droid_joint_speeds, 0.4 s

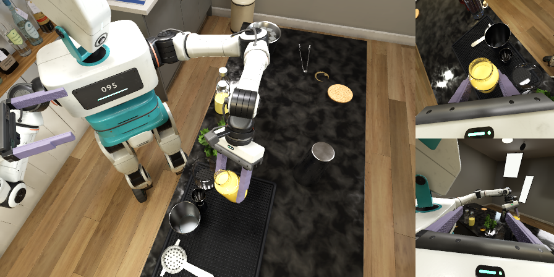R joints 48 37 11 130 -59 79 0, 298 -107 372, 7 99 -7, 100 -7 -4, 128. L joints 109 46 -90 87 -78 76 -30, 589 189 173, 36 -31 -88, -90 -34 -25, 65. Torso joints 404. Camera 777 64 834, -47 19 -86, 45 89 -5

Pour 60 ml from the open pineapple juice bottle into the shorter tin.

[0.00, 0.00, 0.00, 0.00, 0.00, 0.00, 0.00, 0.00, 0.05, -0.74, -0.01, -0.66, 0.03, 0.16, -0.37, 0.62, 0.000]
